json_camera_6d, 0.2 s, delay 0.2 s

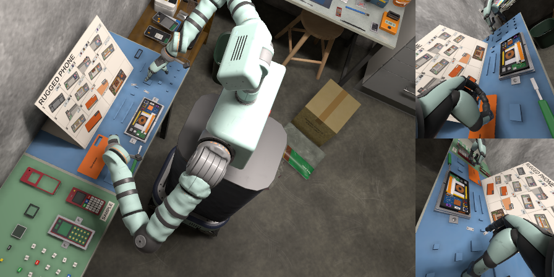R -218 -263 1628, -18 36 92, -87 37 -31, 59, tips 12 -10 103, 12 85 105, 5 37 63. L -353 38 1484, -18 36 92, 29 91 -30, 0, tips 15 -33 89, 17 -44 91, 6 -37 56. Base. Camera 2297, 17 -36 -92
{"right": {"position": [-0.218, -0.263, 1.628], "rotation": [0.454, 0.856, -0.248, -0.874, 0.372, -0.313], "gripper": 0.059, "thumb": [0.012, -0.010, 0.103], "index": [0.012, 0.085, 0.105], "middle": [0.005, 0.037, 0.063]}, "left": {"position": [-0.353, 0.038, 1.484], "rotation": [0.940, -0.217, 0.265, 0.294, 0.908, -0.299], "gripper": 0.000, "thumb": [0.015, -0.033, 0.089], "index": [0.017, -0.044, 0.091], "middle": [0.006, -0.037, 0.056]}, "base": [0.000, 0.000, 0.000]}

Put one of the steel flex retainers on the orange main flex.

{"right": {"position": [-0.220, -0.261, 1.629], "rotation": [0.473, 0.847, -0.242, -0.864, 0.391, -0.318], "gripper": 0.054, "thumb": [0.012, -0.006, 0.104], "index": [0.012, 0.080, 0.103], "middle": [0.005, 0.037, 0.063]}, "left": {"position": [-0.353, 0.038, 1.484], "rotation": [0.940, -0.217, 0.264, 0.293, 0.908, -0.298], "gripper": 0.000, "thumb": [0.018, -0.052, 0.076], "index": [0.020, -0.027, 0.077], "middle": [0.006, -0.037, 0.055]}, "base": [0.000, 0.000, 0.000]}
